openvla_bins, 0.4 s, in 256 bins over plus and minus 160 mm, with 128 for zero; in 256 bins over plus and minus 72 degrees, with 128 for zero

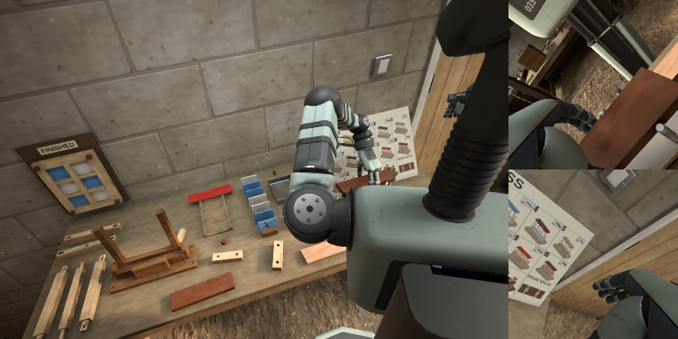R 642 -153 821, 12 78 61, 23 -62 75, 81, tips 13 -10 103, 18 89 104, 3 90 105, -11 90 102. L 392 40 895, 13 79 60, -27 -55 79, 50, tips 13 -8 105, 20 -71 105, 5 -71 105, -8 -36 47. Base. Camera 779, -12 -79 -61

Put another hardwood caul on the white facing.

128 128 128 128 128 128 255 128 128 128 128 128 128 128 128 128 128 128 128 133 155 149 128 128 128 111 128 128 128 128 128 128 128 128 128 128 128 128 128 128 128
